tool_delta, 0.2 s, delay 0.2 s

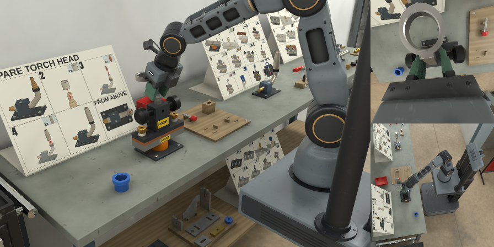R -83 426 1058, -31 91 29, 69 0 73, 34. Base. Camera 616, 0 45 89, 100 -1 0

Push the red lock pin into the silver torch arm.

R494526451499498500496 B500500500
